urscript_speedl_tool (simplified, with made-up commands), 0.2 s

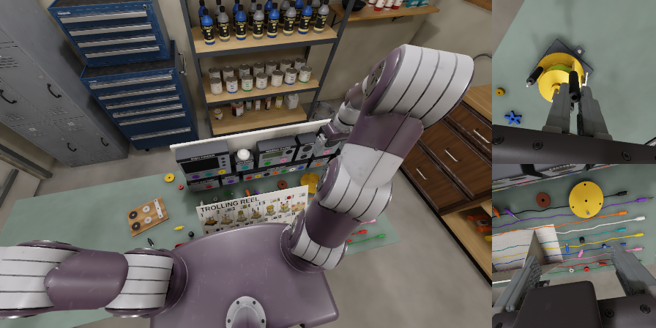R 305 542 414, 0 100 0, 98 0 22, 94. L -723 695 21, 0 100 0, -67 0 74, 15. Base. Camera 896, 0 84 54, 100 0 0

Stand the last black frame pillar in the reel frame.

right: speedl(in_tool([0.000, 0.000, 0.000, 0.00, 0.00, 0.00]), a=5)
right: rq_move(0)
left: speedl(in_tool([0.001, -0.002, 0.051, 0.00, 0.00, 0.00]), a=5)
left: rq_move(255)
set_base([0.000, 0.000, 0.00])
